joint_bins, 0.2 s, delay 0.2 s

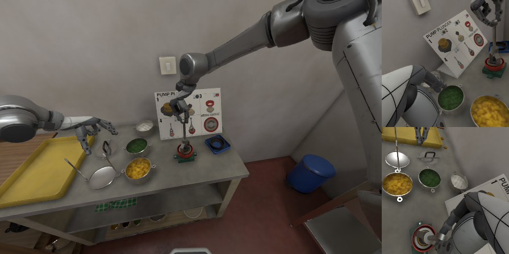R joints 123 35 -127 83 -34 44 167, 598 27 256, -23 -25 -94, 55 76 -34, 3, tips 16 34 134, 19 59 134, 7 49 68, -11 47 60. L joints 73 107 -80 135 92 -34 30, 504 355 223, -9 -23 -97, -93 36 0, 102, tips 9 8 133, 25 -110 136, 7 -111 135, -11 -43 71. Torso joints 696. Base. Camera 139 2 604, 76 -2 -65, -2 -100 0

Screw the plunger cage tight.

108 117 148 99 131 171 52 64 127 124 128 127 135 128 128 127 132 128 127 131 128 128 128 128 128 128 127 252 128 128 128 128 128 128 128 128 128 128 128 128 128 128 128 128
